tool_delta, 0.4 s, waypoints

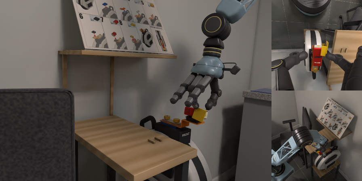R 240 158 714, -13 99 -10, -77 -16 -61, 54, tips 0 -39 162, 30 124 157, 0 38 165, -30 122 159. Base. Camera 1059, 1 15 99, 100 -3 0

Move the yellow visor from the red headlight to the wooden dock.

R502502508500500500489t500504499i500490507m500493499r500497502 B500500500
